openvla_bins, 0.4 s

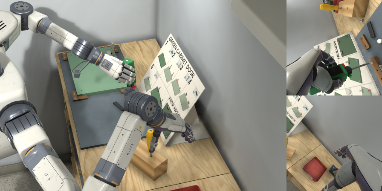R 77 140 1418, 0 79 61, 86 -32 40, 96, tips 15 -12 123, 21 106 124, 4 106 125, -13 107 122, -28 104 102. L -66 -73 1943, 64 26 72, -56 -48 67, 36, tips 18 -20 124, 20 -71 125, 4 -70 125, -12 -68 122, -28 -66 109. Base. Camera 1328, 0 -79 -61

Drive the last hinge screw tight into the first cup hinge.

128 128 128 128 128 128 255 128 128 128 128 128 128 128 128 128 128 128 128 128 128 128 120 128 137 117 137 117 55 128 128 128 128 128 128 128 128 128 128 128 128 128 128 128 128 128 128
